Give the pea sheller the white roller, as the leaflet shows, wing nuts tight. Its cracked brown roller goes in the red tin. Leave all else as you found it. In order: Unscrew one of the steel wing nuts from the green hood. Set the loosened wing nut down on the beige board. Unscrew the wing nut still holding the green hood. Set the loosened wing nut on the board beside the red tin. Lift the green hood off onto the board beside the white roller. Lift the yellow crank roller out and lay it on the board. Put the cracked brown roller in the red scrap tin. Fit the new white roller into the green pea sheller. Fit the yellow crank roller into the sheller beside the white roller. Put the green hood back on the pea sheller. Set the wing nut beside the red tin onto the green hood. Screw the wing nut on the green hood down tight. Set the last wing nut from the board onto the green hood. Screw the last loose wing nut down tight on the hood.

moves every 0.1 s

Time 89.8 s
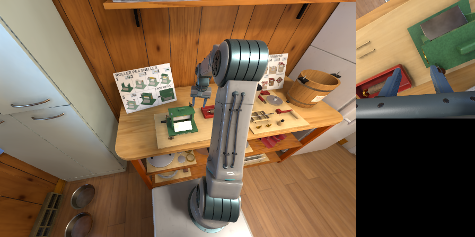C548 R534638398500600500401500517054e534535320

R479500500500491500500
R475500515500491500500
R483500525500491500500
R495500528500491500500
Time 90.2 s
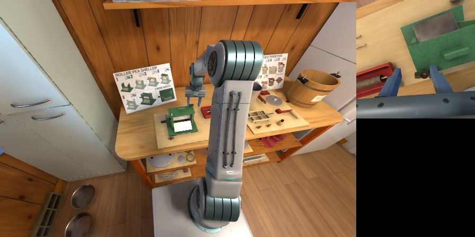C548 R525638400500600500400500503053e532537323

R507500528500491500500
R513501524500491501500
R521501510500491501500
R526500495501492500500
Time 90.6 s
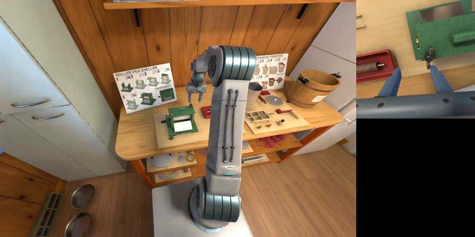C548 R530638408499600499401499490054e535541329

R521499483501492499500
R509500477501491499500
R497500476500491500500
R491500479499491500500
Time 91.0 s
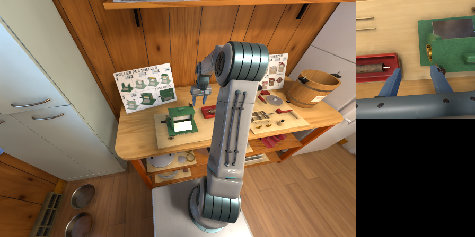C548 R534638401500600500402500478054e537537324

R480500492499491500500
R472501505499491500500
R475500518500491500500
R485500525500491500500
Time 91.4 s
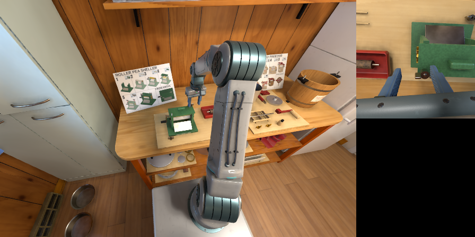C548 R526638401500600500406500466054e535538325

R496500529500491500500
R504501526500491500500
R516500516501491500500
R526500504501491500500
